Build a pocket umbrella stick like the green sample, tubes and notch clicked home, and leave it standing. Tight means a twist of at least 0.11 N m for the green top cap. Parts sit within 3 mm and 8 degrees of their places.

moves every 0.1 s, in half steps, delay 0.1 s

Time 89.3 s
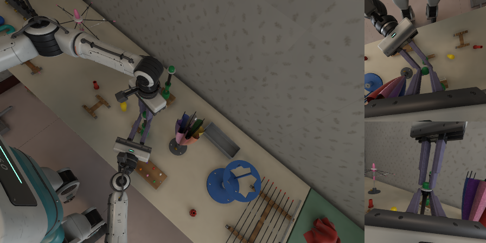C564 R502682333527500596596500473027e487682193 L501675329500600500436500577025e431617355

L500498500500502500500
hold
L502500499500500500512
hold
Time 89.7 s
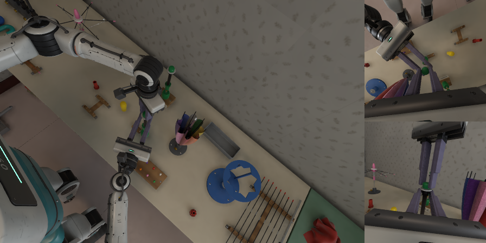C564 R502682333526500596596500474027e487682193 L501675329500600500441500581025e431617355

hold
hold
L500500500500494500500
L500500500500470500500
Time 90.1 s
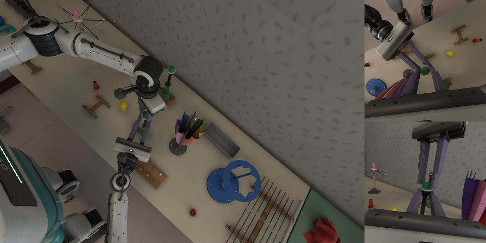C564 R502682333526500596596500474027e487682193 L501675329500600500441500581037e431617355

L500500500500442500500e497498502
L500500500500418500500
L500500500500402500500
L500500500500396500500
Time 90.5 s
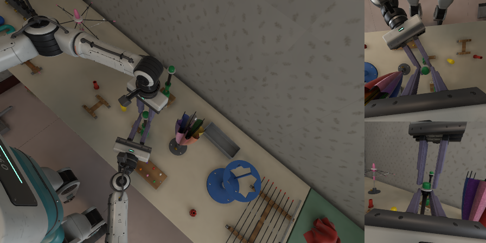C564 R502682333527500596596500473027e487683193 L501675329500600500410500543037e431618355

L498500501500394500500e498502501
L497500499500394500500
L500500500500394500500
L500500500498394501500e502502499
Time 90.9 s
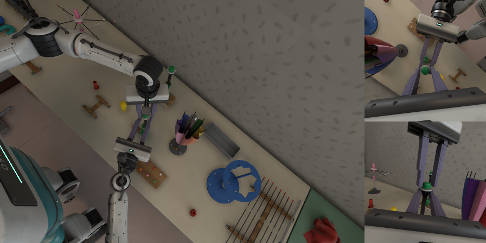C564 R502682333526500596596500474027e487683193 L501675329500600500403500474037e431618355

L500500500498396501500
L500500500500396500500
L500500500500394500500
L500500500500394500500e502502499
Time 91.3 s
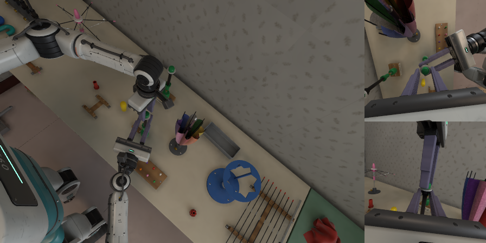C564 R502682333526500596596500474027e488683193 L501675329500600500460500408037e431620354

L500500500500394500500
L500500500500394500500
L499500498498394501500
L500500500500394500500e502500499
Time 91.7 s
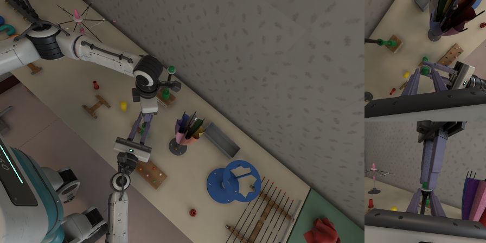C564 R502682333526500596596500474027e488683193 L501675329500600500539500408037e431621354

L500500500500394500500
L500500500500394500500
L500500500500394500500
L500500500500396500500
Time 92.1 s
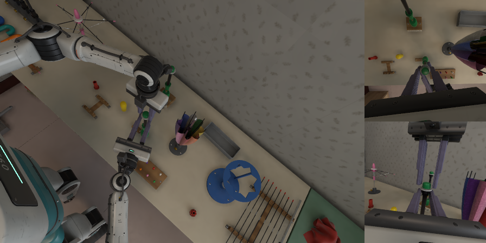C564 R502682333526500596596500474027e488683193 L501675329500600500590500456037e431622354

L500500500500396500500
L500500500500394500500e499506498
L500500500500396500500
L500500500500410500500
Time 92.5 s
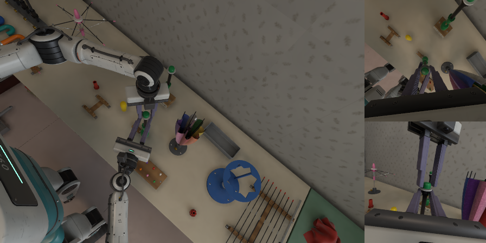C564 R502682333526500596596500474027e487683193 L501675329500600500590500543037e432624353

L500500500500428500500
L500500500499460498500
L500500500500488500500
L500500500500498500500
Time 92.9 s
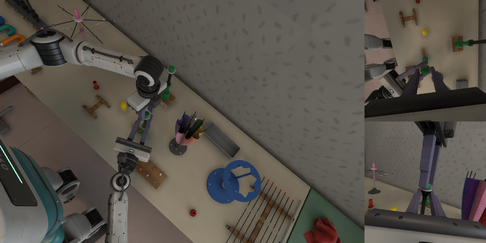C564 R502682333527500596596500473027e487683193 L501675329500600500564500577037e432626353

L500500500500500500482
hold
L500502500
hold
hold
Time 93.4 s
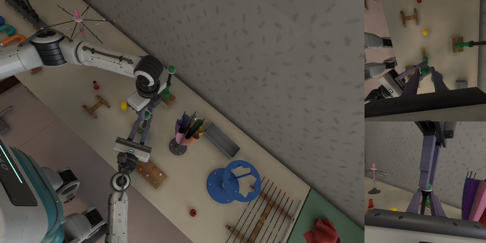C564 R502682333526500596596500474027e487683193 L501675330500600500564500577037e432626353

hold
L500500500500506500500e498492504
L500500500500530500500
L500500500500558500500
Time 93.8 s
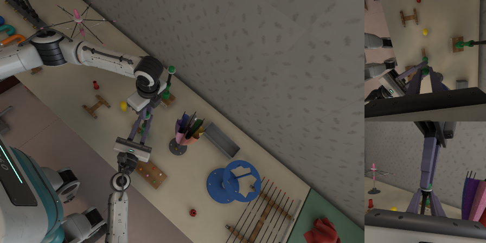C564 R502682333527500596596500473027e487683193 L501675329500600500565500576025e432625353

L500500500500582500500
L500500500500598500500
L500500500500604500500
L500500500500606500500e498488504
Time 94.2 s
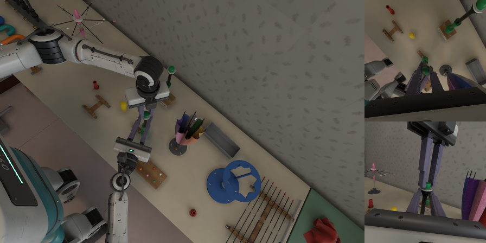C564 R502682333527500596596500473027e488683193 L501675329500600500596500528025e431624353

L500500500500606500500
L500498500500606500500
L500498500500606500500
L500500500500606500500e501486502
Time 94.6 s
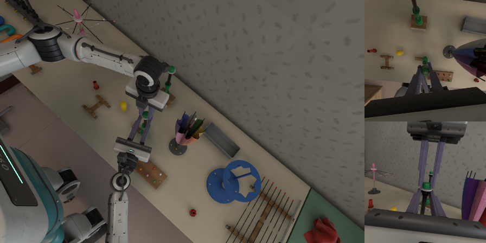C564 R502682333527500596596500473027e488683193 L501675329500600500586500450025e431622354

L500500500500606500500
L500500500502606499500
L500498500502606499500
L500500500500606500500
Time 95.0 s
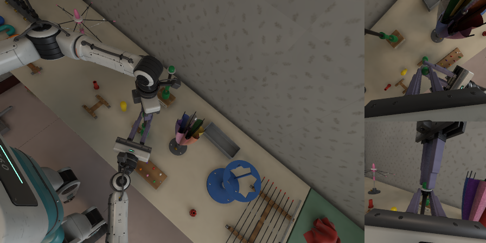C564 R502682333527500596596500473027e488683193 L501675329500600500523500403025e431620354

L500500500500606500500
L502500499500606500500e498490501
L502498499500606500500
L500498500502606499500
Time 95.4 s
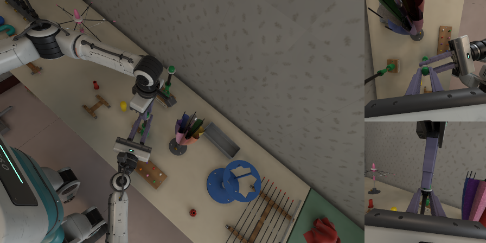C564 R502682333527500596596500473027e488683193 L501675329500600500438500422025e431619355

L500500500502606499500
L500500500500606500500
L500500500500606500500e498492501
Re502500499 L500498500500606500500
